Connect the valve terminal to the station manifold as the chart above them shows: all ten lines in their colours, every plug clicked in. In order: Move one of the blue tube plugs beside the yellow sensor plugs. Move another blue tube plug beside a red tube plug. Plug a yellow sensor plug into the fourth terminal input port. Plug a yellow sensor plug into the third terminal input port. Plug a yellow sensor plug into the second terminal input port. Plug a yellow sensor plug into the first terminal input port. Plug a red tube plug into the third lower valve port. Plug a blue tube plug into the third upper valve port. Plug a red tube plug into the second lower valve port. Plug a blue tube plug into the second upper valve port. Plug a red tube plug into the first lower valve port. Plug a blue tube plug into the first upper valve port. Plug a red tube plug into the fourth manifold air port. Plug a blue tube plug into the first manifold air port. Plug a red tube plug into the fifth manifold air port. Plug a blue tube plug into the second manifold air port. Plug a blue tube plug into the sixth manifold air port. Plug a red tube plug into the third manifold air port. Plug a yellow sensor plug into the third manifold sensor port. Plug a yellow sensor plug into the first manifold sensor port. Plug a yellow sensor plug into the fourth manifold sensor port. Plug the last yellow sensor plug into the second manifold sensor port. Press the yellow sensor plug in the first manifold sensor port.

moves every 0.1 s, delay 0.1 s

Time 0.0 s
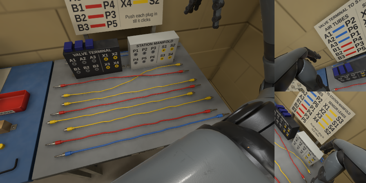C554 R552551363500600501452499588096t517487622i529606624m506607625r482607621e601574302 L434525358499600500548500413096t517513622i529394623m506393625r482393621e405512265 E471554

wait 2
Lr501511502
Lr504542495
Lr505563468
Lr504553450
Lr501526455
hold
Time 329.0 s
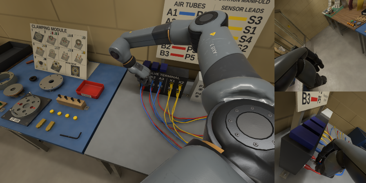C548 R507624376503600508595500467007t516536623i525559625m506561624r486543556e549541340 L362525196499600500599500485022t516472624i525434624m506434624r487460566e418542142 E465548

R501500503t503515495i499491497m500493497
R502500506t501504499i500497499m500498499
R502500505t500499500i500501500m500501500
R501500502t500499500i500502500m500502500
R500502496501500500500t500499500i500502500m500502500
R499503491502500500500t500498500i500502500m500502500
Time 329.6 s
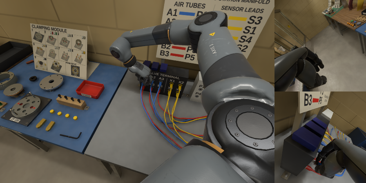C548 R507624378503600508595500467011t516534624i525561625m506563624r486543556e549541340 L362525196499600500599500485022t516472624i525434624m506434624r487460566e418542142 E465548

R499503493t500496500i500504500m500504500
R500501497t500496499m500502500
Rt500498500i500502500m500499500
Rt501498500m500499500r500499504
Rt501503500i500497500m500499500r500498510
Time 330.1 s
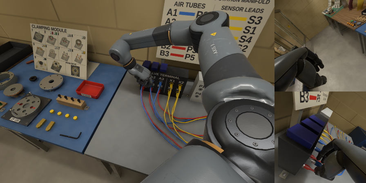C548 R507625376503599510595501467018t516530623i525565625m506565624r486543557e549541340 L362525196499600500599500485022t516472624i525434624m506434624r487460566e418542142 E465548

Rt501506500i499495500m500496501
Rt500505500i499495500
Rt500502500i499494500m500495500
Rt500498500i499494500m500494500
Ri500499500m500494500
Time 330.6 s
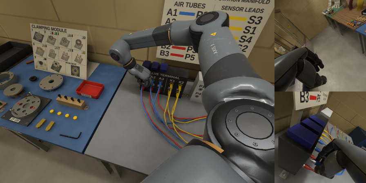C548 R507625376503599510595501467010t517533624i525560625m506560625r487541566e549541340 L362525196499600500599500485022t516472624i525434624m506434624r487460566e418542142 E465548

Ri500500499m500495500
Rt500503499i500497499m500499499
Rt501512497i499492498m500496498r500500499
Rt502519494i499488497m500493496r500500497
Rt503524491i499486495m500490494
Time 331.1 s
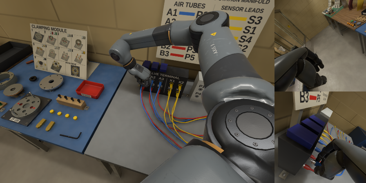C548 R507625376503599510595501467008t517532624i524558625m506556625r487541566e549541340 L362525196499600500599500485022t516472624i525434624m506434624r487460566e418542142 E465548

Rt503523492m500490495r500500497
Rm500490495r500500497
hold
Ri499486495m500489495r500500497
hold
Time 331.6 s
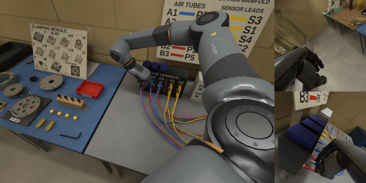C548 R507625376503599510595501467006t516533623i524557625m506556624r487541561e549541340 L362525196499600500599500485022t516472624i525434624m506434624r487460566e418542142 E465548

R500500501t503523492r500501497
R501500503
R502500505
R502500509i499485494r500501498
R503500512
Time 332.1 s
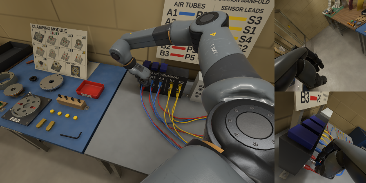C548 R508624377503600510595501468006t516533623i524557625m506556625r487542558e549541341 L362525196499600500599500485022t516472624i525434624m506434624r487460566e418542142 E465548

R504500512
R504500514
R504501515
R503501514
hold
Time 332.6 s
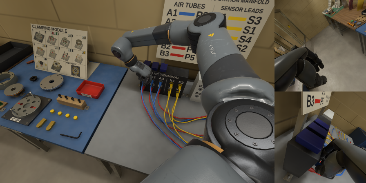C548 R509624381503600509595500467006t515533623i524557625m506556625r486543556e548542341 L362525196499600500599500485022t516472624i525434624m506434624r487460566e418542143 E465548

hold
R501501506
R501501503
R500501500
R499501498
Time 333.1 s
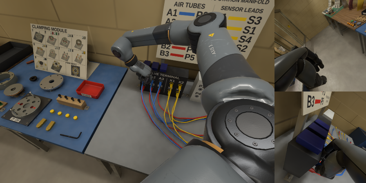C548 R509624381503600509595501467006t516533624i524557625m506556625r486543556e549542341 L362525196499600500599500485022t516472624i525434624m506434624r487460566e418542142 E465548

R499501498
hold
hold
Rt503521492i499487495m500491495r500500501
Rt502511497i500496498m500499498r500499504
Rt501499499i501507499m500507499r500500507
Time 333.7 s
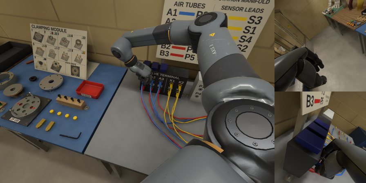C548 R508624380503599510595501467007t517533624i524558625m506556625r487542558e549541340 L362525196499600499599500485022t516472624i525434624m506434624r487460566e418542142 E465548

Rt500494500i501510500m500510500r500498509
Rt500493500i501508499m500510500
Rm500506501
Rt500498500i500501499m500502500
Ri500499500
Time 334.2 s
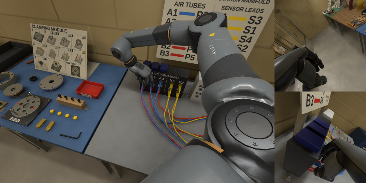C548 R508625380503599510595501467023t517527623i525567624m506567625r487540566e549541340 L362525196499600500599500485022t516472624i525434624m506434624r487460566e418542142 E465548

R500499499m500499500
R500497498
R499492495500499500500
R498486491500498500500e504487498
R497479485500496500500e507484497
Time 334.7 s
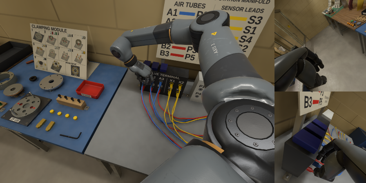C548 R508621378502599510595501469022t517527623i525566624m506566625r487540567e550539340 L362525196499600499599500485022t516472624i525434624m506434624r487460566e418542142 E465548

R496474479499492500500
R500471474498487499500
R504469472498484499500
R510469473497483499500
R516469476497482499500
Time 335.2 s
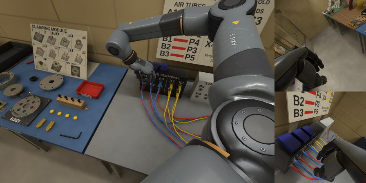C548 R509606364501600508600500493022t517527623i525566624m506566625r487540567e560530336 L362525196500600499599500485022t516472624i525434624m506434624r487460566e418542142 E465548

R524471479497482499500
R529473482497482499500
R534476486497482499500
R537478490497482499500
R539481493497483499500
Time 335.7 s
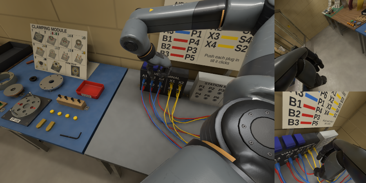C548 R525592355500600504596499527022t517527623i525566624m506566625r487540567e582524321 L362525196500600499599500485022t516472624i525434624m506434624r487460566e418542142 E465548

R541483495498483499500
R541485498498483499500
R540487499498483499500
R533489499498486499500
R524493500499490499500
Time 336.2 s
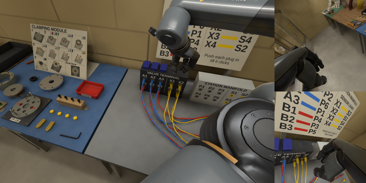C548 R545584354500600500584500555022t517527623i525566624m506566625r487540567e601528297 L362525196499600500599500485022t516472624i525434624m506434624r487460566e418542142 E465548

R513497501499494500500
R504499501
hold
R500500500
hold
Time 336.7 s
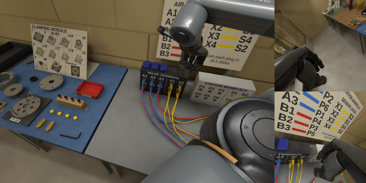C548 R549583354500600499581501559022t517527623i525566624m506566625r487540567e604529291 L362525196499600499599500485022t516472624i525434624m506434624r487460566e418542142 E465548

L500500501
L498501506501499500500
L495502516501498499500
L493505528502498498500e484492509
L491508540503496498500e479490512
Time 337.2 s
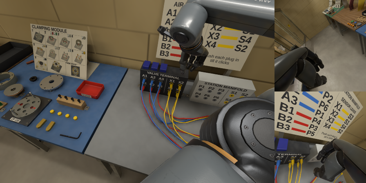C548 R549583354500600499581501559022t517527623i525566624m506566625r487540567e604529292 L361526203501600501599499487022t516472624i525434624m506434624r487460566e414540144 E465548

Re500503502 L490511550504495498500e477485517
L492515559504494497500e473481521
L496520566504492497500e470480526
L500525571504491497500e469479531
L505531574504491497500e470477536
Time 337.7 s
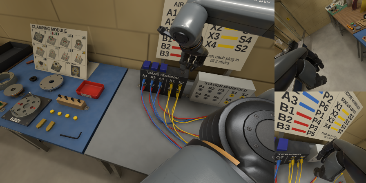C548 R549583354500600499581501559022t517527623i525566624m506566625r487540567e604530292 L358535235506600508600494500022t516472624i525434624m506434624r487460566e400530156 E465548

L510537573504490498500e472478540
L516542569504489499500
L521546563503488500500
L524548556503488501500e482481549
L526549548503488502500e487481548
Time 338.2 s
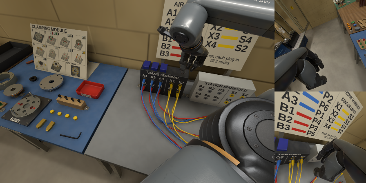C548 R549583354500600499581501559022t517527623i525566624m506566625r487540567e604530292 L367558271505599514598492520022t516472624i525434624m506434624r487460566e387519181 E465548

L525547538503489503500e491484546
L524546528502490503500e494488543
L522542520503491503500e497491539
L519536514503492503500e499494534
L515530509502493503500e501495529
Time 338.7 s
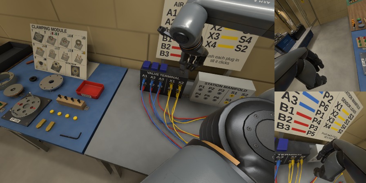C548 R549583354500600499581501559022t517527623i525566624m506566625r487540567e604530292 L379582286496598518593497538022t516472624i525434624m506434624r487460566e384512204 E465548

L511523505501495503500e501496521
L507515503501497502500e502497515
L504508501501498501500
hold
hold
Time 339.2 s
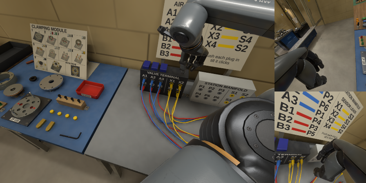C548 R549583354500600499581501559022t517527623i525566624m506566625r487540567e604530292 L382589287492598519590499543022t516472624i525434624m506434624r487460566e385511211 E465548

hold
B499500497
B498500489
B495500478
B493500466
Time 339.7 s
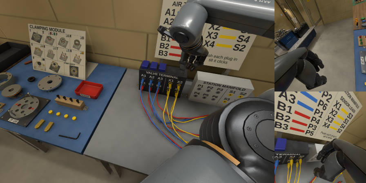C548 R549583354500600499581501559022t517527623i525566624m506566625r487540567e605530292 L383589287492598519590499543022t516472624i525434624m506434624r487460566e385511211 E465548

R503500499 L502499500 B491500457
B489501448
L502499501 B486501440
B485501434
B484501429
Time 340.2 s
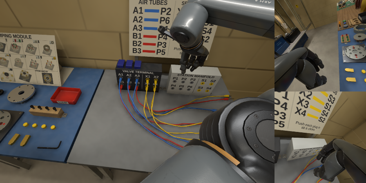C548 R549583354500600499581501559022t517527623i525566624m506566625r487540567e604530291 L383589288492598519590499543022t516472624i525434624m506434624r487460566e385511211 E465548

R501499499500501500500 B483501424
L500500500 B482501420
B482502419
B482502419
B483502421
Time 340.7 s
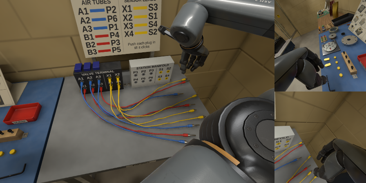C548 R549583354500600499581501558022t517527623i525566624m506566625r487540567e604530291 L383589288492598519590499543022t516472624i525434624m506434624r487460566e385511211 E465548

R500500499 B483501425
B484501430
B485501435
B487501441
R499500500 B489501450
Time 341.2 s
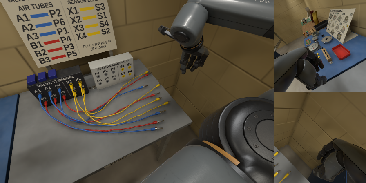C548 R549583354500600499581501559022t517527623i525566624m506566625r487540567e604530292 L383589288492598519590499543022t516472624i525434624m506434624r487460566e385511212 E465548

L499500499 B491501460
B493501470
R498499500 L498501499 B495501480
R498499500 B498501490
R497500501500499500500 L499501499 B501501494
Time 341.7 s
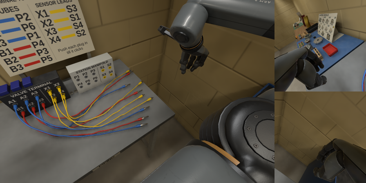C548 R549583354500600499581501559022t517527623i525566624m506566625r487540567e604530292 L382589288492598519590499543022t516472624i525434624m506434624r487460566e384511212 E465548

R498500501 B503501489
B505500477
B507500464
R502501500 L502499502 B509500454
B511500446
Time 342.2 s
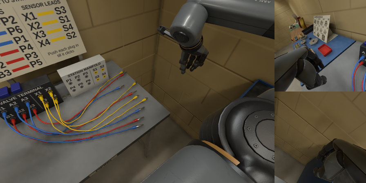C548 R549583354500600499581501559022t517527623i525566624m506566625r487540567e604530292 L383589288492598519590499543022t516472624i525434624m506434624r487460566e385511211 E465548

B512500438
R501500500 B514500431
R501500500500501500500 B515499425
R501500500 L501500501 B516499420
B517499417
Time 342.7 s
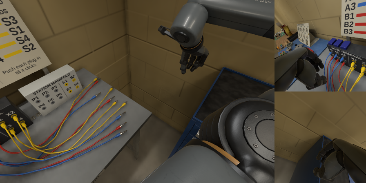C548 R550583354500600499581501558022t517527623i525566624m506566625r487540567e605530292 L383589288492598519590499543022t516472624i525434624m506434624r487460566e385511212 E465548

B518499416
B517499415
B517499416
B516499420
B515499426
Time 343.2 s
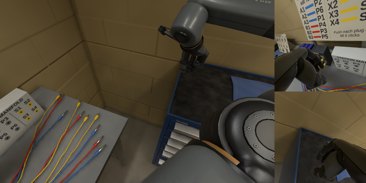C548 R549583354500600499581501559022t517527623i525566624m506566625r487540567e604530291 L383589288492598519590499543022t516472624i525434624m506434624r487460566e385511212 E465548

B514499432
L500499499 B513499440
B511499448
B509500458
R499499499 L500500498 B507500469
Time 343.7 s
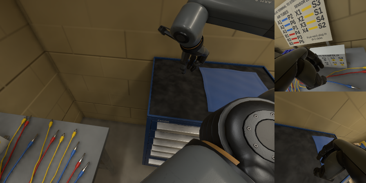C548 R549583354500600499581501559022t517527623i525566624m506566625r487540567e603530292 L383589288492598519590499543022t516472624i525434624m506434624r487460566e385511209 E465548

B504500480
L499500498 B502500491
R499499499500499499500
hold
R499500500500500500500
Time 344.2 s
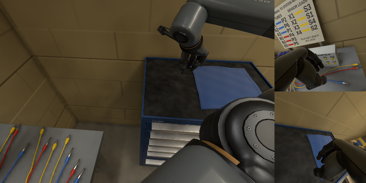C548 R549583354500600499581500559022t517527623i525566624m506566625r487540567e604530292 L383589287492598519590499543022t516472624i525434624m506434624r487460566e385511211 E465548

hold
L500500500
hold
hold
hold
E511500
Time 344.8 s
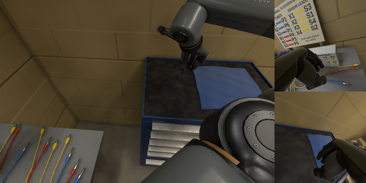C548 R549583354500600499581501559022t517527623i525566624m506566625r487540567e604529292 L382589287492598519590499543022t516472624i525434624m506434624r487460566e385511211 E465548

E536500
E568500
E601500
E627500
E645500
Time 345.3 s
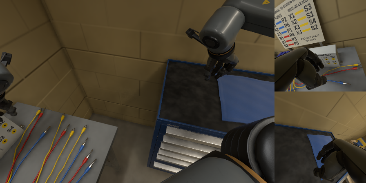C548 R583583333500600499595501532022t517527623i525566624m506566625r487540567e618529258 L405589319498598521599499514022t516472624i525434624m506434624r487460566e384511246 E482548

E650500
E644500
E626500
E599500
E564500
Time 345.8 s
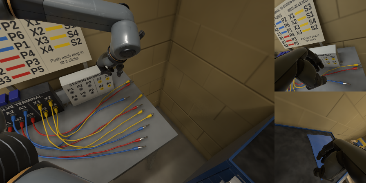C548 R631583247499600499591501459022t517527623i525566624m506566625r487540567e604529168 L491589359513598517582499443022t516472624i525434624m506434624r487460566e426511320 E526548

hold
hold
hold
hold
hold
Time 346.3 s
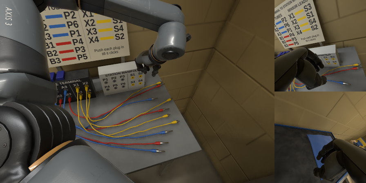C548 R632583225499600500583501444022t517527623i525566624m506566625r487540567e593529152 L513589358515598514571499430022t516472624i525434624m506434624r487460566e442511330 E535548

hold
L500507499500502500500
L501515497500504501500
L501527493499507501500
L502536489499510501500
L503541482499511502500
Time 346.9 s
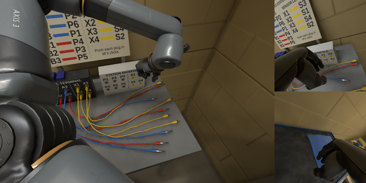C548 R632583225499600500583501444022t517527623i525566624m506566625r487540567e593529152 L513598356515598512566499425022t516472624i525434624m506434624r487460566e443513332 E535548

L504540474499512502500
L505537467499513502500e521508508
L506533463499513502500e526507507
L506529460499513502500e529508506
L507526458499513502500
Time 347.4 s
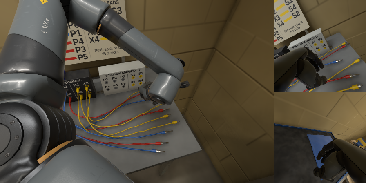C548 R632583225499600499583501444022t517527623i525566624m506566625r487540567e593529152 L516619338513599507544500410022t516472624i525434624m506434624r487460566e457519337 E535548

L507524456499513502500
L507522455499513502500
L507522455499513501500
L507523456499512501500
L507524460498511502500
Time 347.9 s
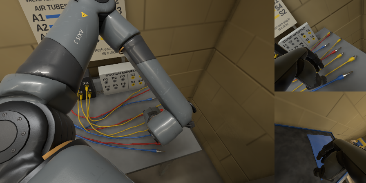C548 R632583225499600499583501444022t517527623i525566624m506566625r487540567e593529152 L520632314511599503521501402022t516472624i525434624m506434624r487460566e478527337 E535548

L506524467499511502500
L504520478499509501500
L501515487499505501500
L500508494499502500500
hold
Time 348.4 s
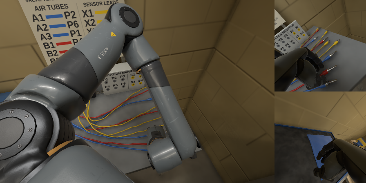C548 R632583225499600500583501444022t517527623i525566624m506566625r487540567e593529152 L521641303509600500509499400022t516472624i525434624m506434624r487460566e490536335 E535548

hold
hold
L501500502
L502502504
L503504507
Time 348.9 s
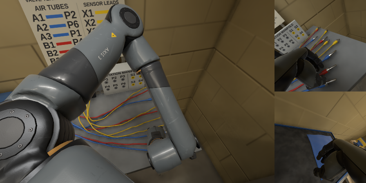C548 R632583225499600500583501444022t517527623i525566624m506566625r487540567e593529152 L522641304509600500509499400022t516472624i525434624m506434624r487460566e489536335 E535548

L504506508
L503508506
L502509503
L501510501
L500509500
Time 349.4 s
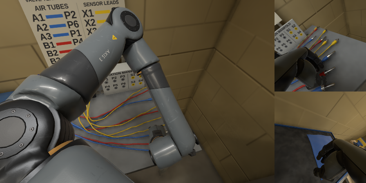C548 R632583225499600500583501444022t517527623i525566624m506566625r487540567e593530152 L523646306509600500508499400022t516472624i525434624m506434624r487460566e490539336 E535548

L500507500
L500505500
hold
hold
L499503500500499500500
L499504500
